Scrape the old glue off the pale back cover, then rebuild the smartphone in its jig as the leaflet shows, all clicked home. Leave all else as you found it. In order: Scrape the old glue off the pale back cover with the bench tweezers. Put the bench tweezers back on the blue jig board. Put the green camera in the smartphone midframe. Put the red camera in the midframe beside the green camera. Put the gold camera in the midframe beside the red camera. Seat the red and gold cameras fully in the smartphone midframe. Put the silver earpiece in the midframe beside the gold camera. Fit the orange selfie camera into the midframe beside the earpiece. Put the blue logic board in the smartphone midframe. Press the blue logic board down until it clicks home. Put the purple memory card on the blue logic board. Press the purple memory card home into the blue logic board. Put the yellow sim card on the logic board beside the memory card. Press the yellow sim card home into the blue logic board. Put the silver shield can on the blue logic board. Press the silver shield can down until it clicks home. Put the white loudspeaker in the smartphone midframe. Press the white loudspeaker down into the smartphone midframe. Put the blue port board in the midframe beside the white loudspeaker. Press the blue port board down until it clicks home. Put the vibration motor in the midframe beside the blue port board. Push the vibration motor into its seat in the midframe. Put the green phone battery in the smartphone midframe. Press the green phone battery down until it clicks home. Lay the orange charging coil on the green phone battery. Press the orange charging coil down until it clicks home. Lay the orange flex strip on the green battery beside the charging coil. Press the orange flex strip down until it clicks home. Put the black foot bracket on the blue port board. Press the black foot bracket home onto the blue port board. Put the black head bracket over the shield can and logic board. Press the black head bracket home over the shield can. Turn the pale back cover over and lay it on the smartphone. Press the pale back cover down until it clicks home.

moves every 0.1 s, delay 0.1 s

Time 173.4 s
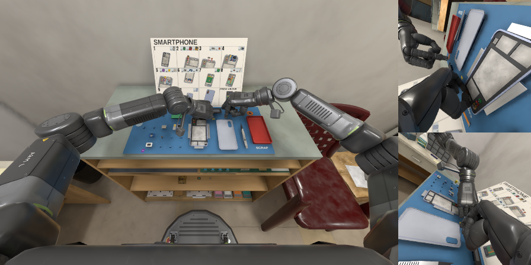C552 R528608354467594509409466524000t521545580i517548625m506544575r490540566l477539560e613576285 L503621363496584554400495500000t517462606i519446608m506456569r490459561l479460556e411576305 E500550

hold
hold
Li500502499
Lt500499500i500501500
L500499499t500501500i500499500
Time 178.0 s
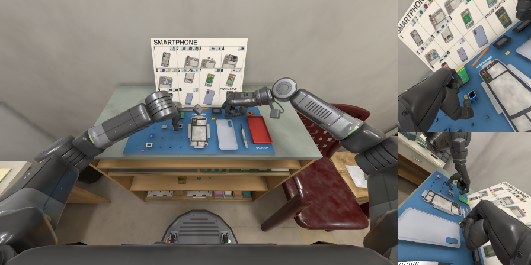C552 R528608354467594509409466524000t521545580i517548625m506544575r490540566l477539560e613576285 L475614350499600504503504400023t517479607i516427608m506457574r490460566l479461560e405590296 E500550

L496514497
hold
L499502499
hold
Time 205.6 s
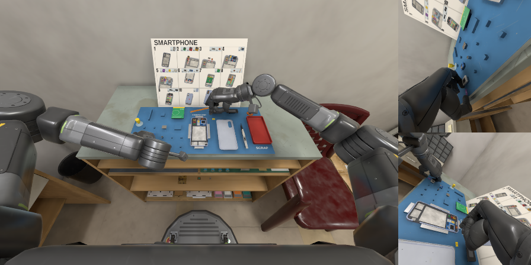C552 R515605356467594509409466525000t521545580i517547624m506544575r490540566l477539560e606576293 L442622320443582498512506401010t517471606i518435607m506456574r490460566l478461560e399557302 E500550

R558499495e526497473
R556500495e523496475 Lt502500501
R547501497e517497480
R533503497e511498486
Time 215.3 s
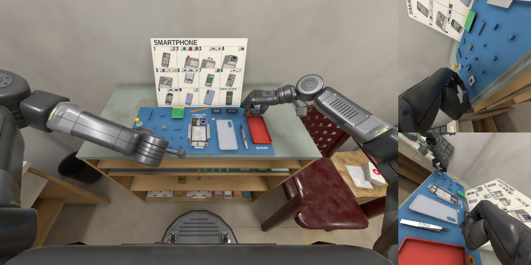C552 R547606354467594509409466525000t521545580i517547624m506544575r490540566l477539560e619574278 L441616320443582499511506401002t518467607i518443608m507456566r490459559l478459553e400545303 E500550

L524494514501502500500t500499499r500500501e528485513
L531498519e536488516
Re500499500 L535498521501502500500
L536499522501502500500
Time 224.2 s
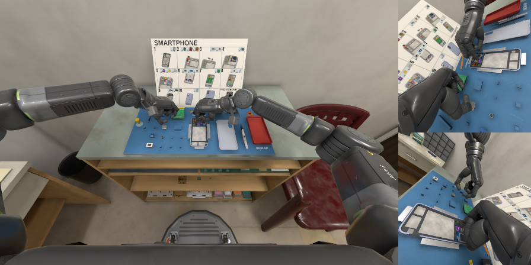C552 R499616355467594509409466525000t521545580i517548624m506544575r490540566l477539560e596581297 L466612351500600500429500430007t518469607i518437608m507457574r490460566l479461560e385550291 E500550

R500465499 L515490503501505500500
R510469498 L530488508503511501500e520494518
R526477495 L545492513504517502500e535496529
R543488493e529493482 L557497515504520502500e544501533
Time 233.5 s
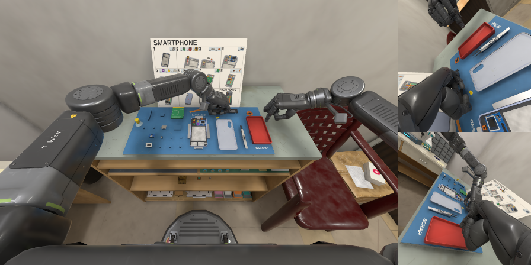C552 R566602344467594509409466525000t521545580i517548624m506544575r490540566l477539560e628569263 L521619367499599514401501488006t518469607i518438608m506457574r490460566l478461560e435561314 E500550

L499500498511494502500e493484501
L499501496517491502500
L499501495520490502500
L499502495521489502500
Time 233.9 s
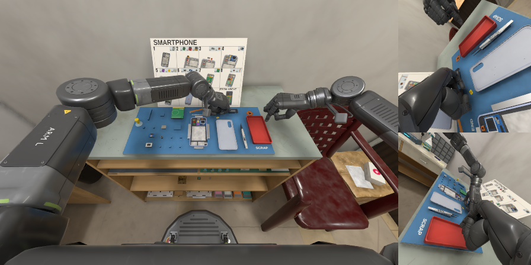C552 R566602344467594509409466525000t521545580i517548624m506544575r490540566l477539560e628569263 L520620367495596526402500481006t518469607i518438608m506457574r490460566l478461560e432556314 E500550

L500502495521489502500e502497500
L500502497518490502500
L500501498514493501500
L500503499509496500500
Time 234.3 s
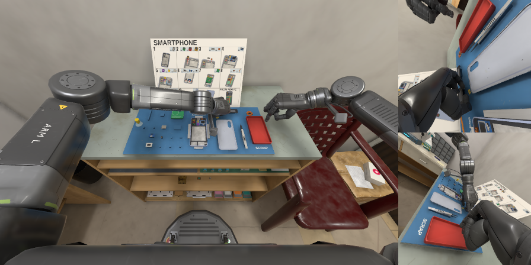C552 R566602344467594509409466525000t521545580i517548624m506544575r490540566l477539560e628569264 L520621366487586550405504468006t518469607i518438608m506457574r490460566l478461560e432553314 E500550

L499506499504498500500
L499506499
hold
hold
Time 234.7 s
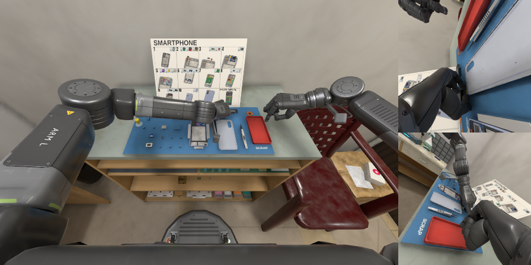C552 R566603344467594509409466525000t521545580i517548624m506544575r490540566l477539560e628569264 L520623367485582555407507464006t517469606i518438608m506457574r490460566l478461560e432558314 E500550

hold
Lt500495500i500505500
hold
hold
Lt501498500i501505500
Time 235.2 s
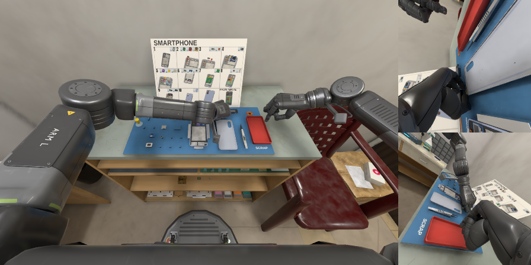C552 R566602344467594509409466525000t521545580i517548624m506544575r490540566l477539560e628569264 L520623367485582555407507464002t517466606i518441608m506457574r490460566l478461560e432558314 E500550

Li501505500
Lt501499500
Lt501501499i500501499
Lt500498498i500503497m500500497r500500497l501500498
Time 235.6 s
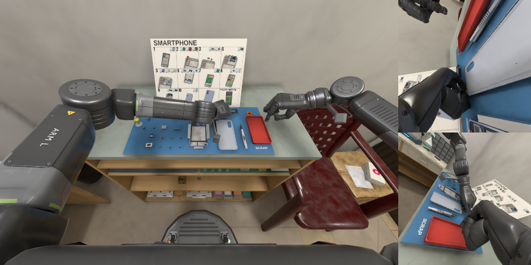C552 R566603344467594509409466525000t521545580i517548624m506544575r490540566l477539560e628569264 L520623367485582555407507464000t517465607i519443609m506457574r490460566l478461560e432558314 E500550

hold
Lt501497499i501504498m500500497r500500497l501500497
Lt501497499m500500497r500500497l501500497
Lm500500497r500500497
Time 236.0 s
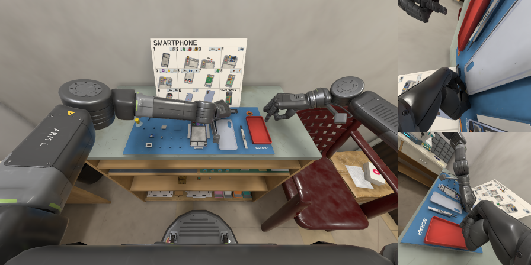C552 R566602344467594509409466525000t521545580i517548624m506544575r490540566l477539560e628569264 L520623367485582555407507464000t517465606i518443608m506457571r490460563l479461558e432558314 E500550

Lt500497499m500500497r500500497l500500498
L498499499m500500497l500499498
L498493499
L498486499m500499498r500499498
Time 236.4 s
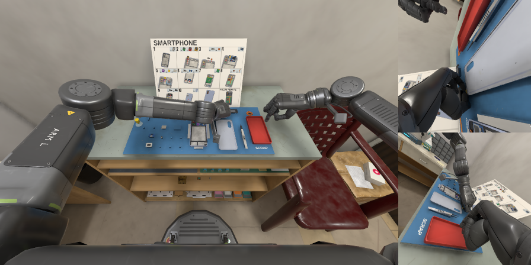C552 R566602344467594509409466525000t521545580i517548624m506544575r490540566l477539560e628569264 L520623367485582555407507464000t517464606i519443608m506457568r490460560l479461555e432558314 E500550

L498481499501499500500t500498499l500499499
L496484498500497500500i500503499r499498499
L495489498500493500500m500500501r499499501l500500501
L494493498501489500500
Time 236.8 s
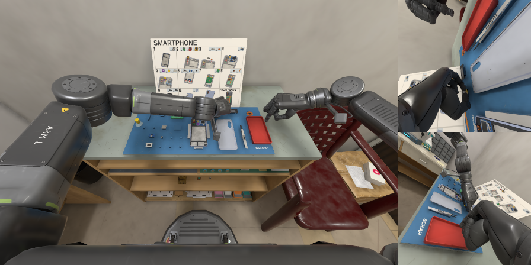C552 R566602344467594509409466525000t521545580i517548624m506544575r490540566l477539560e628569264 L519618366484582555407507463000t517465606i519444608m506456566r490459559l479459553e431555314 E500550

L492496496501486499500e506500501
L489498495501483499500
L487498495501481500500
L487499495501480500500
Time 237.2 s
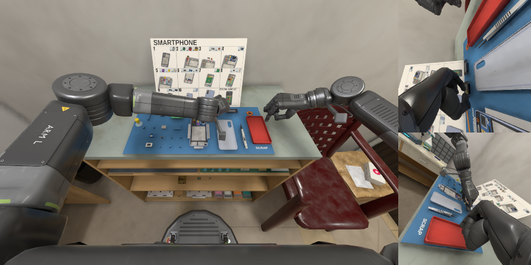C552 R566602344467594509409466525000t521545580i517548624m506544575r490540566l477539560e628569263 L516616365475581552416508447000t517465606i518444608m506456567r490458560l478460554e432554314 E500550

L486499496501480500500
L486499495501480499500
L486500495501480500500
L486499495501480500500e515502501
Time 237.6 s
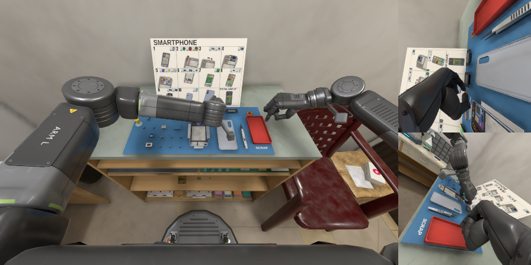C552 R566602344467594509409466525000t521545580i517548624m506544575r490540566l477539560e628569263 L510616364462581544433509426000t517465606i518444608m506456567r490458560l478460555e436557315 E500550

L487499496501480500500e516501501
L486498496501480500500
L486499495501480500500
L485499496501480499500
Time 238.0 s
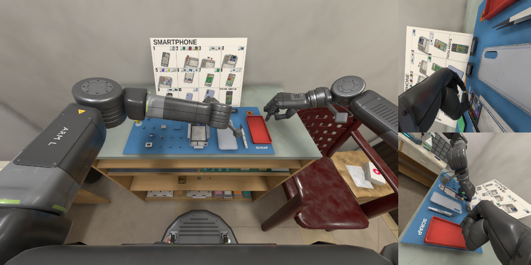C552 R566602344467594509409466525000t521545580i517548624m506544575r490540566l477539560e628569263 L505615362452581533455510411000t517465606i518444608m506456567r490458560l478460555e440558315 E500550

L486499496501480499500
L486499496500481500500
L488499496500482500500
L489499497500485500500
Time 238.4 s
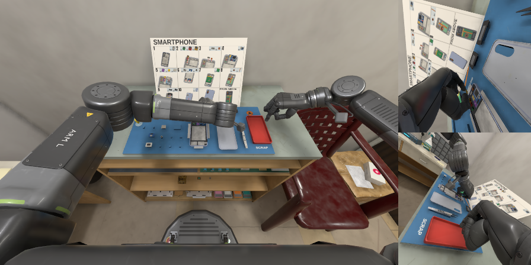C552 R566602344467594509409466525000t521545580i517548624m506544575r490540566l477539560e628568263 L499615360445581520481511402000t517465606i518444608m506456567r490458560l478460555e444560314 E500550

L492501497501488500500
L493503498501492500500e507501499
L496507498
L497510499500499500500
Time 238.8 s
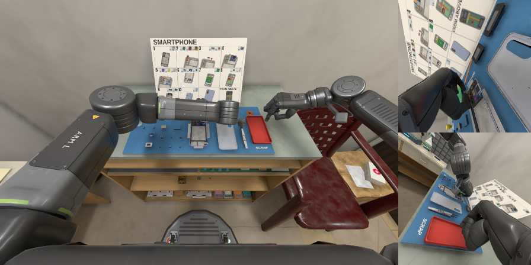C552 R566602344467594509409466525000t521545580i517548624m506544575r490540566l477539560e628569263 L496617359443581511498512401000t517465606i518444608m506456567r490458560l478460555e447562314 E500550

L499509499
hold
hold
L499499499
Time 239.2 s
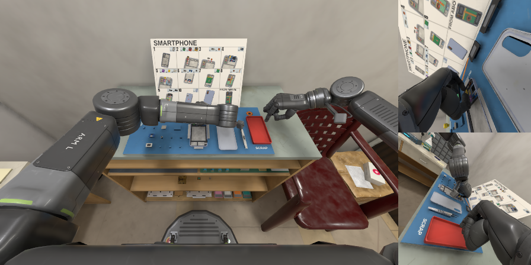C552 R566603344467594509409466525000t521545580i517548624m506544575r490540566l477539560e628569264 L496620359443581510499512401000t517465606i518444608m506456567r490458560l478460555e447564314 E500550

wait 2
L499500499500499500500
L499501499
L499502498
L499502499t500499500m500500501
